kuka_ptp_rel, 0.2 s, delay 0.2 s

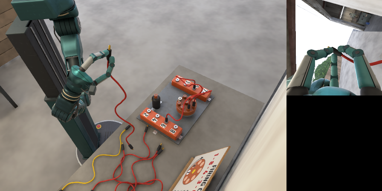R joints 82 45 93 140 -63 159, 310 -332 705, 70 67 25, 0 35 -93, 13, tips 0 -12 152, 17 10 153, -10 6 149. Torso joints 814. Base. Camera 468 -910 1180, -5 64 -77, 100 -1 -8

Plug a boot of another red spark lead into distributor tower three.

PTP_REL {A1 0.68, A2 -3.47, A3 4.33, A4 0.06, A5 0.36, A6 0.98}
GRIP(0.0)
